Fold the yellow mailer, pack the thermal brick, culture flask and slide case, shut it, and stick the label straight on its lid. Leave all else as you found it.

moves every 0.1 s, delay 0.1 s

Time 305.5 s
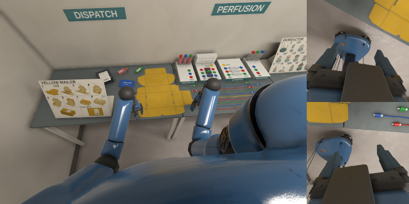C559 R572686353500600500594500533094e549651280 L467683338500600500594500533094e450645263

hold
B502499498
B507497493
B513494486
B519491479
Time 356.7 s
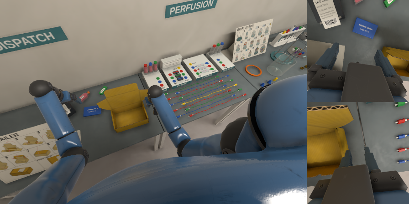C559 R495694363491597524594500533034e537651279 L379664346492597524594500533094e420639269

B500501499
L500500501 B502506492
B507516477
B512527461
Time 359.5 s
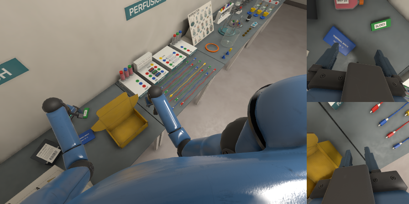C559 R495694363491597524594500533034e537651279 L379687329490599510529493595094e426646257

L503534474498460494500
L503533476498461494500
L502531478498464494500
L501523484499474496500
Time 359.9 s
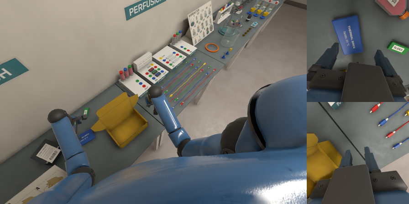C559 R495694363491597524594500533034e536651279 L380703318496600502468497595094e427648251

L501514489499484497500
L501506495499492499500
hold
L500499500500500500500
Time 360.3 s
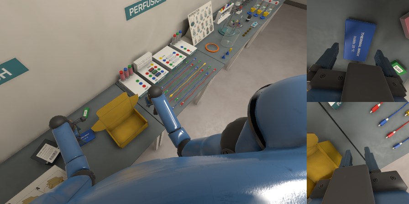C559 R495694363491597524594500533034e537651279 L381710313500600500443500582094e428649249

hold
L500501500
L500510500
L501520500501500500500
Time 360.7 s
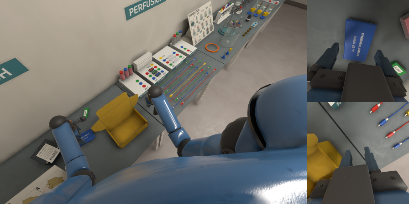C559 R495694363491597524594500533034e537651279 L380710313500600500443500582094e428649249

L501523501
L501520500500500500482
L500511500
L500504500
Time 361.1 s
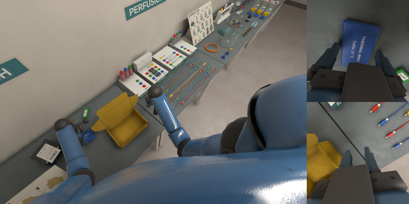C559 R495694363491597524594500533034e537651279 L381719313501600500443500582094e427648249

L500501500
hold
hold
hold
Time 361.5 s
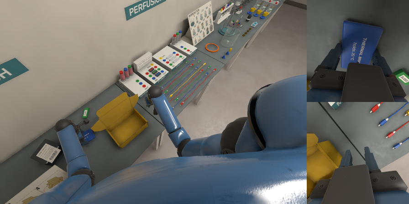C559 R495694363491597524594500533034e537651279 L381720313500600500443500582080e427648250

hold
L500500500500500500494
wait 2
L500484500
L503468498501499499500
L514463489502497495500
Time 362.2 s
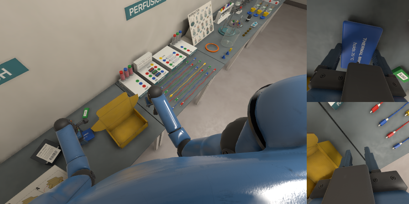C559 R495694363492597524594500533034e537651279 L381716313501600501442500582080e428648249

L526466478502494490500
L536470470501493488500
L543475465501494489500
L549480468500497493500
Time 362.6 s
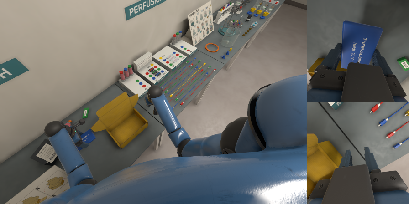C559 R495694363491597524594500533034e537651279 L393702303514599504436506577080e433651241

L552484476499499498500
L555489493499500502500
L556494509500500505500
L554497523500499507500
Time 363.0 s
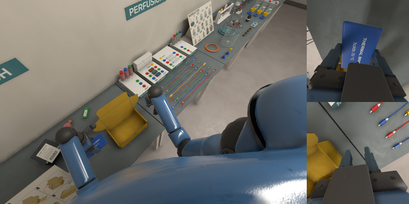C559 R495693363491597524594500533034e536651280 L416695296514599504435506576080e444652226

L550498531500498507500
L547498538499497506500
L544499541499497505500
L542500544499498504500
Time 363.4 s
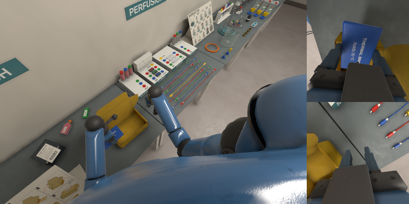C559 R495693363492597524594500533034e537651279 L437695310503600503432500573080e443652229

L540502543498499502500
L534502536
L525502527
L513501514
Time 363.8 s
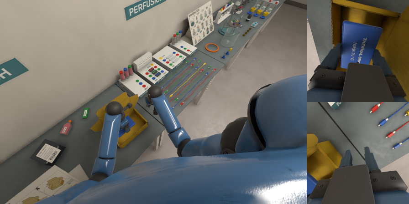C559 R495694363491597524594500533034e536651279 L453695326500600500431500573080e444650246

hold
L500500500500501500500
hold
hold
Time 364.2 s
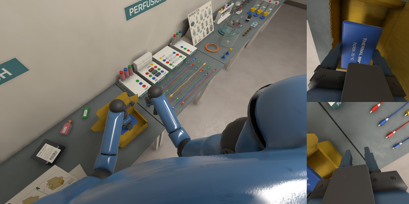C559 R495694363491597524594500533034e537651279 L455696329500600501432500573080e445650250

hold
hold
hold
L500498500
hold
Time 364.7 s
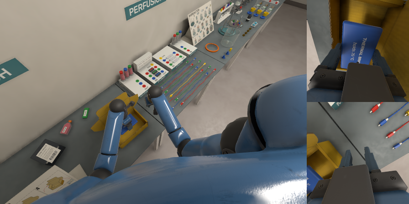C559 R495694363491597524594500533034e536651279 L455696329500600501432500573080e445650250

hold
hold
L500514499
L500529499
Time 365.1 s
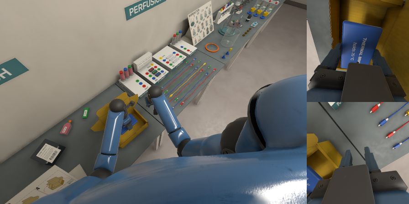C559 R495694363491597524594500533034e536651279 L455696329500600501432500573080e445649250

L500537499500499500500
L500537500
L500532500500500500500
L500524500
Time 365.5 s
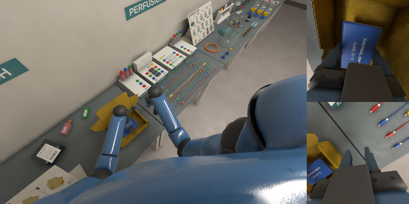C559 R495694363491597524594500533034e537651279 L455712329500600500431500573080e445650249

L500517499
L500512499500500500512
L500506500
L500501500
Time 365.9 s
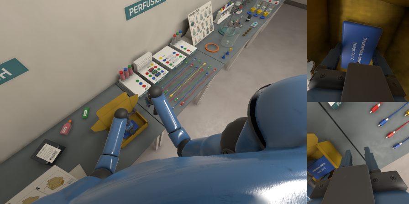C559 R495694363491597524594500533034e536651279 L455720329500600500431500573080e445650250

hold
hold
hold
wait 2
L500483500
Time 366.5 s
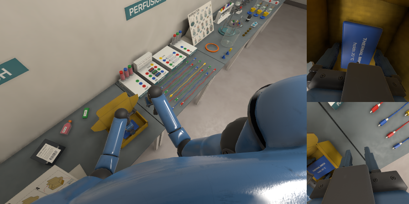C559 R495694363491597524594500533034e537651279 L455720329500600500431500573092e445650250

L500465500500500500482
L499452498
L494448493501504501500
L479461481503519506500
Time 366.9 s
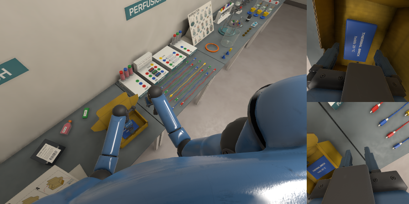C559 R495694363491597524594500533034e537651279 L454707328500600500431500573092e445650249

L463478469506535510500
L454489463507543511500
L452494464506545510500
L454497468505543507500
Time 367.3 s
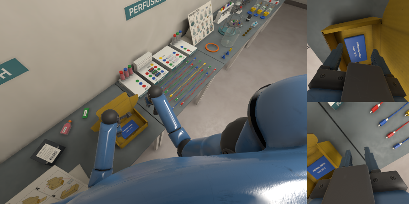C559 R495694363491597524594500533034e536651279 L441695317491599511470487594074e442652232

L458499473504539505500
L459501477503537504500
L459503481502537503500
L457504484501536503500
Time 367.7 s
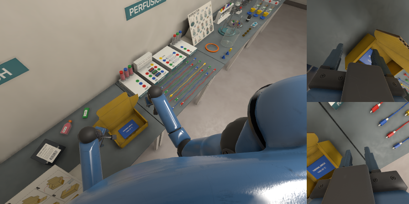C559 R495693363491597524594500533034e537651280 L422694305494597523530480593074e446651216

L452506490498537504500
L447507498495538506500
L444508510493534508500
L443510520491528509500
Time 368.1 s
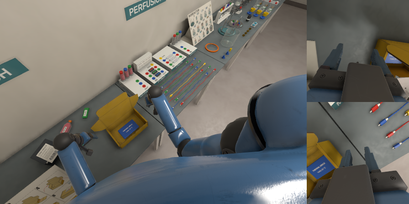C559 R495693363491597524594500533034e536651280 L401696301502598522577484562074e446652224

L445510527491522509500
L446509529492519509500
L446509529494517507500
L446509529496516505500
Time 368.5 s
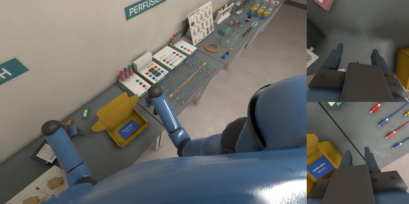C559 R495694363491597524594500533034e537651279 L377701311496599510595501531074e430650244

L446509530499518503500
L449510530503520500500
L457508526506519497500
L468505520507516495500
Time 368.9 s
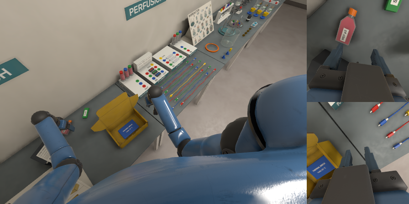C559 R495694363491597524594500533034e536651279 L354706324495599510600504504074e412641261

L482502511505510497500
L494500504
hold
hold
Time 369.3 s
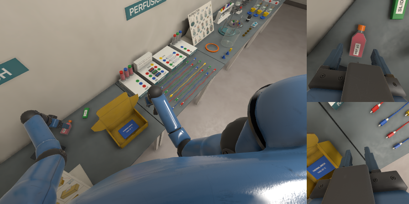C559 R495694363492597524594500533034e537651279 L346707329502599517599500488074e402633266

L501513500501502500500
L501526501501503500500
L501529501500502500500
L500524501500501500467
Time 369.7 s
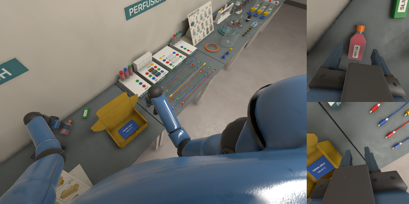C559 R495694363491597524594500533034e536651279 L346713330502598518599500486074e400632268

L500514500
L501505500
hold
hold
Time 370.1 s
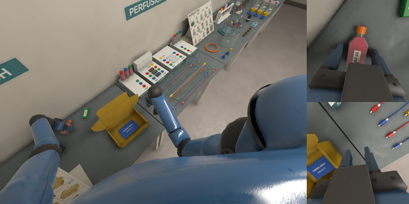C559 R495694363491597524594500533034e537651279 L346720330503598517599500485074e398629270

L500500499
hold
hold
hold
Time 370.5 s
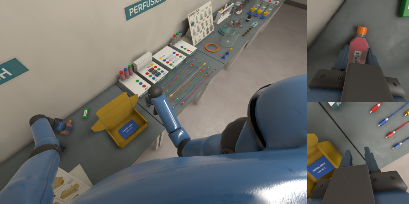C559 R495694363491597524594500533034e536651279 L346720330502598518599500485044e398629270

L500484500500500500496
L503469498499498500500
L516468488493490500500
L532474477488482500500
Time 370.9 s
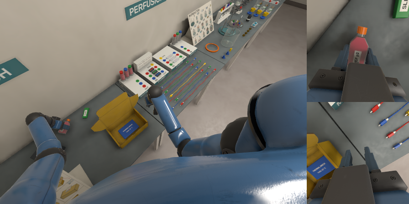C559 R495694363492597524594500533034e537651279 L347712329502599516599500488044e402633267

L544480471488478499500
L550485468491478497500
L553488469497480496500
L553488470503484495500
